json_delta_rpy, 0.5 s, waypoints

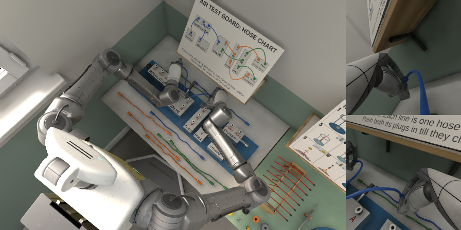R 646 -89 833, 5 42 -91, 99 8 9, 0, tips 18 42 122, 18 65 124, 7 49 68, -11 47 60. L 710 155 837, 59 34 -73, -69 -25 -68, 0, tips 18 -43 122, 18 -66 123, 7 -49 68, -11 -47 60. Base. Camera 182 -265 2036, 22 23 -95, 56 -83 -7

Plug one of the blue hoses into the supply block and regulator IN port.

{"right": {"position": {"x": -2.7, "y": 54.0, "z": 17.5}, "rotation": {"roll": 13.2, "pitch": -1.2, "yaw": 6.7}, "thumb": {"thumb_x": 3.0, "thumb_y": 9.1, "thumb_z": -3.9}, "index": {"index_x": 1.0, "index_y": -6.9, "index_z": -2.9}, "middle": {"middle_x": 0.0, "middle_y": -0.8, "middle_z": 0.1}, "ring": {"ring_x": 0.0, "ring_y": 0.1, "ring_z": 0.0}}, "left": {"position": {"x": -35.9, "y": 12.9, "z": 3.7}, "rotation": {"roll": -14.3, "pitch": -10.8, "yaw": 7.4}, "thumb": {"thumb_x": 1.0, "thumb_y": -12.8, "thumb_z": -5.3}, "index": {"index_x": 2.3, "index_y": 13.1, "index_z": -6.1}, "middle": {"middle_x": 0.0, "middle_y": 0.3, "middle_z": 0.6}, "ring": {"ring_x": 0.0, "ring_y": -0.1, "ring_z": 0.0}}, "base": {"forward": 0.0, "left": -0.1, "turn_left": 0.0}}
